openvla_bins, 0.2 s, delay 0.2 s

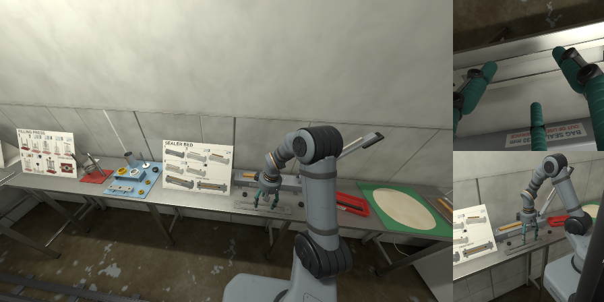R 197 271 794, 0 78 63, -92 24 -30, 80. Camera 776, 0 -78 -63

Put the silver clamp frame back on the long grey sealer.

127 141 138 128 128 128 160
